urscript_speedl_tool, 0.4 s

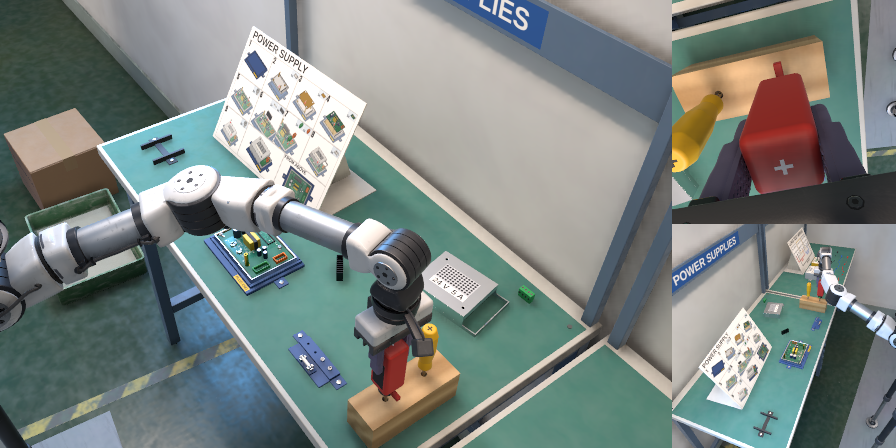R 86 903 631, 0 100 0, -81 0 -58, 42. Base. Camera 1094, 0 70 72, 100 0 0

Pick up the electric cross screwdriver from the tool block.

speedl(in_tool([0.000, -0.001, -0.111, 0.00, 0.00, 0.00]), a=5)
rq_move(181)
set_base([0.000, 0.000, 0.000])
